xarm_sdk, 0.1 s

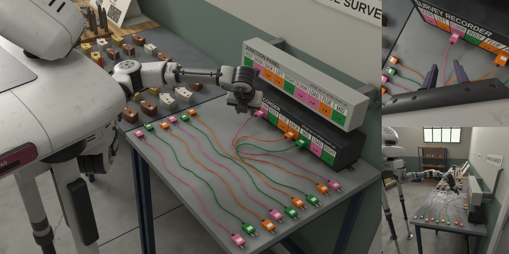R 835 -11 104, 44 26 -86, 51 -86 0, 38. Base. Camera -122 -757 941, 54 58 -60, 73 -68 0
arm.set_servo_cartesian([834.5, -10.8, 104.4, 179.7, -30.4, 31.0])
arm.set_gripper_position(292)
base.move(0.0, 0.0, 0.0)

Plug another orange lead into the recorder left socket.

arm.set_servo_cartesian([823.6, 34.6, 105.4, 180.2, -30.3, 40.2])
base.move(0.1, 0.0, 0.0)
